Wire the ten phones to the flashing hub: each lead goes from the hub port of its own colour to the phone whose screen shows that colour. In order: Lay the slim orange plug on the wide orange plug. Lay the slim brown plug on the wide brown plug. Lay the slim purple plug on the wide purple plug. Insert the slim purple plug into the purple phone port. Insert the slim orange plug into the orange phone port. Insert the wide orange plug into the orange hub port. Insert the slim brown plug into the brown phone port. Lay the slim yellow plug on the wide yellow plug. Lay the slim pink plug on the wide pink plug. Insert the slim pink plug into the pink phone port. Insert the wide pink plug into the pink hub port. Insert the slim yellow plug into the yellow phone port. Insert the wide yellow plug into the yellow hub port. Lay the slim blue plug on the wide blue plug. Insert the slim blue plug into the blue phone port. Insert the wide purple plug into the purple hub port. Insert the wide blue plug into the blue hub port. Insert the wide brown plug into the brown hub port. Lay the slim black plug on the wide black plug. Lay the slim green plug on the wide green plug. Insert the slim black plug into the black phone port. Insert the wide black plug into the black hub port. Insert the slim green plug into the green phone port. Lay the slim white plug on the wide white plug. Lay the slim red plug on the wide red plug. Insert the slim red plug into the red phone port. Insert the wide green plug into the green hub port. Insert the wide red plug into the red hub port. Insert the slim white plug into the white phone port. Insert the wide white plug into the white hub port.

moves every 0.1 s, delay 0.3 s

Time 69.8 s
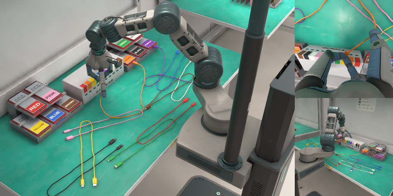C540 R442767603494598517406500466000t500493656i600500654m500508657r403500655e514682582

R481505508500484500500
R486505507500494500500
R491503506t500528479i499500501m500459463
R495502504t500523484i496500502m500465471r503500502
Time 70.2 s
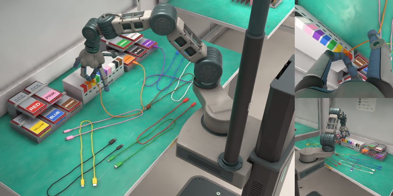C540 R432767605486598511440500420000t500493656i598500655m500508657r403500655e510685585

Rt500518489i494500503m500472480r505500503
Rt500514492i497500501m500477485r504500502
R500500501i501500500r501500500
Rr498500499
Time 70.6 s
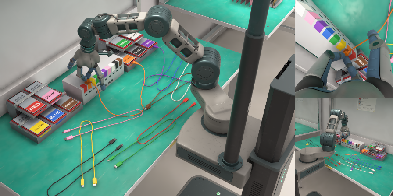C540 R427769607485598510444500417000t500493656i597500656m500508657r403500656e506688586

R500501500
R500504500i502500499r497500499
R500508500500500501500
R501507499503500506500
